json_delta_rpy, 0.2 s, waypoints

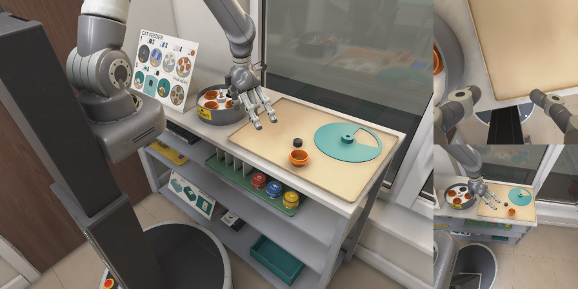R 453 -130 112, 0 -2 -100, -30 -95 2, 67, tips 0 -46 176, 30 124 157, 0 44 178, -30 123 159. Base. Camera -212 -649 649, 54 56 -63, 66 -75 -9

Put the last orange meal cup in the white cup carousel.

{"arm": {"position": {"x": -5.4, "y": -50.9, "z": -4.1}, "rotation": {"roll": -0.4, "pitch": 0.3, "yaw": 0.9}, "grip": 0.45, "thumb": {"thumb_x": 0.0, "thumb_y": -0.3, "thumb_z": 0.1}, "index": {"index_x": 0.0, "index_y": -0.5, "index_z": 0.7}, "middle": {"middle_x": 0.0, "middle_y": 0.4, "middle_z": 0.0}, "ring": {"ring_x": 0.0, "ring_y": 2.7, "ring_z": -2.6}}}
